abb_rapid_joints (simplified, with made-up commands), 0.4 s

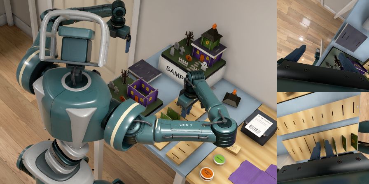R joints 111 63 -112 115 -83 82 -31, 405 -278 91, 0 1 -100, -99 15 0, 16. L joints 91 37 -81 84 90 -100 54, 525 196 136, -1 0 -100, 13 -99 0, 110. Torso joints 326. Base. Camera -681 -666 1320, 61 36 -71, 58 -81 9
T_ROB_R: MoveAbsJ [110.6,62.8,-112.2,115.4,-82.8,82.4,-31.2], v10, fine, tool0;
T_ROB_R: g_MoveTo 16.4;
T_ROB_L: MoveAbsJ [91.2,36.9,-81.2,83.6,90.4,-99.6,54.4], v10, fine, tool0;
T_ROB_L: g_MoveTo 110.0;
Set_torso [326.4];
Set_base [0.0,0.0,0.0];

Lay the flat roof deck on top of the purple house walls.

T_ROB_R: MoveAbsJ [110.4,62.6,-112.3,115.6,-83.1,82.2,-30.9], v10, fine, tool0;
T_ROB_L: MoveAbsJ [89.5,30.9,-81.8,78.6,88.5,-97.8,72.2], v100, fine, tool0;
Set_torso [328.0];
Set_base [-0.1,0.1,0.0];
